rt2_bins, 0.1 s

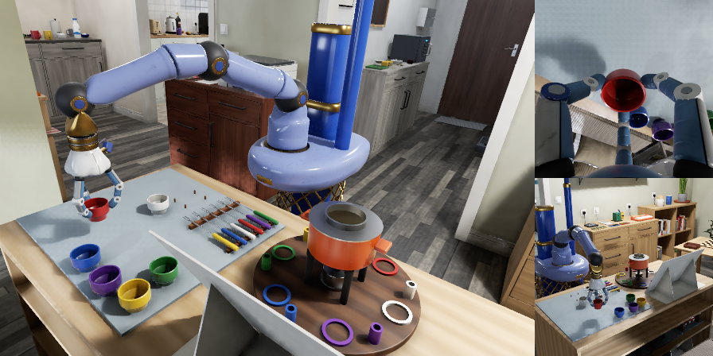R 682 -120 95, 0 0 -100, -6 100 0, 51, tips 0 -35 146, 29 17 146, -29 16 146. Base. Camera 997 620 531, -72 -54 -44, -62 79 6

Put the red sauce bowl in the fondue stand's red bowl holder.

0 127 130 146 128 128 128 190 128 128 128 128 128 128 128 128 128 128 128 128
